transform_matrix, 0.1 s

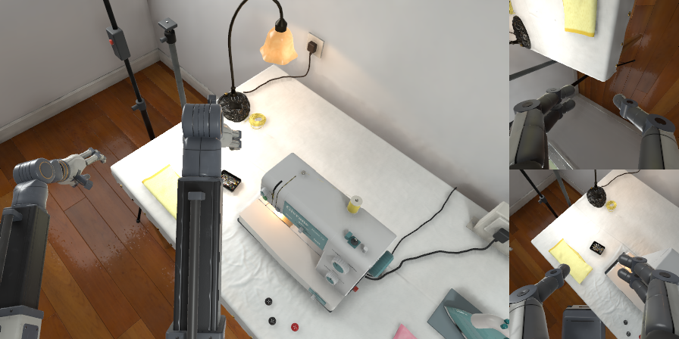R 734 -149 395, 50 2 -86, 4 -100 0, 70, tips 0 -44 145, 12 43 147, -12 43 147. L 803 251 160, 61 -12 -78, -59 59 -55, 55, tips 0 37 145, 12 -36 146, -12 -35 146. Camera 197 -245 1072, 56 0 -83, 3 -100 2
right matrix: 0.862 0.042 0.504 0.734 0.034 -0.999 0.024 -0.149 0.505 -0.003 -0.863 0.395; gripper: 0.070; thumb: 0.000 -0.044 0.145; index: 0.012 0.043 0.147; middle: -0.012 0.043 0.147
left matrix: -0.524 -0.592 0.612 0.803 -0.802 0.585 -0.120 0.251 -0.287 -0.554 -0.781 0.160; gripper: 0.055; thumb: 0.000 0.037 0.145; index: 0.012 -0.036 0.146; middle: -0.012 -0.035 0.146

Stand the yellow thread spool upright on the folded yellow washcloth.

right matrix: 0.862 -0.054 0.503 0.715 -0.048 -0.999 -0.025 -0.200 0.504 -0.003 -0.864 0.403; index: 0.012 0.043 0.146
left matrix: -0.523 -0.593 0.612 0.804 -0.802 0.585 -0.119 0.251 -0.288 -0.553 -0.782 0.160; gripper: 0.056; thumb: 0.000 0.038 0.145; middle: -0.012 -0.036 0.146
